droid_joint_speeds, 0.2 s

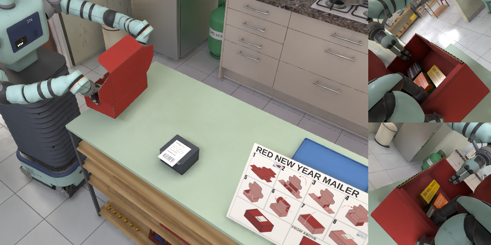R joints 74 38 -40 64 126 -100 -24, 592 -116 153, 0 0 -100, 2 100 0, 3, tips 13 30 104, 18 46 105, 3 46 105. L joints 75 35 -36 58 126 -106 -27, 602 123 151, 0 0 -100, 3 100 0, 3, tips 13 -31 104, 18 -46 106, 5 -47 105. Torso joints 234. Base. Camera 1402 -885 1102, -32 62 -71, 88 47 1

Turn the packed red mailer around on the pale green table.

[0.01, -0.02, 0.00, -0.03, 0.00, 0.00, -0.01, 1.00, 0.000, 0.000, 0.000, 0.000, 0.000, 0.000, 0.000, 0.000, 0.000, 0.01, -0.01, 0.00, -0.04, 0.00, 0.00, -0.02, 1.00, 0.000, 0.000, 0.000, 0.000, 0.000, 0.000, 0.000, 0.000, 0.000, 0.000, 0.029, -0.278, 0.44]
